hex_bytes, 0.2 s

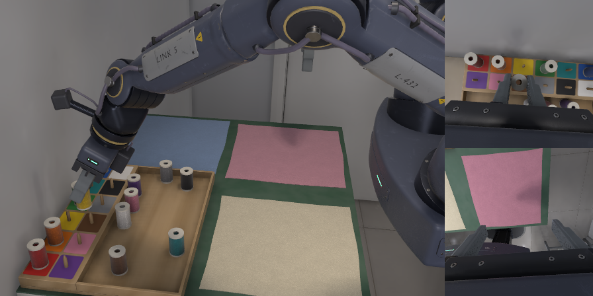R 184 349 997, 0 100 0, 13 0 99, 110. L -231 467 664, -49 87 6, 13 0 99, 25. Base. Camera 570, 0 50 86, 100 -1 0

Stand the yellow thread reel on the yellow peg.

8008008008008008000008E985D8FD800800800CBD800800800
